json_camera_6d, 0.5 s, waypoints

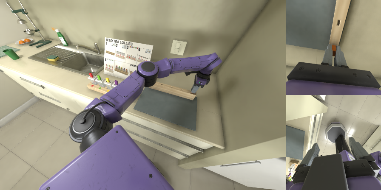R 361 197 151, 0 64 77, 15 76 -63, 94. L 343 -33 643, 0 64 76, 37 -71 60, 12. Head 46 50. Camera 562, 0 -64 -77
{"right": {"position": [0.361, 0.197, 0.151], "rotation": [0.988, -0.115, 0.099, 0.152, 0.759, -0.633], "gripper": 0.094}, "left": {"position": [0.343, -0.033, 0.643], "rotation": [-0.929, -0.282, 0.240, 0.371, -0.710, 0.599], "gripper": 0.012}, "head": [0.809, 0.872]}

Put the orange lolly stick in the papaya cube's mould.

{"right": {"position": [0.361, 0.197, 0.151], "rotation": [0.988, -0.115, 0.099, 0.152, 0.759, -0.634], "gripper": 0.094}, "left": {"position": [0.342, -0.072, 0.596], "rotation": [-0.928, -0.282, 0.242, 0.371, -0.711, 0.597], "gripper": 0.008}, "head": [0.809, 0.872]}
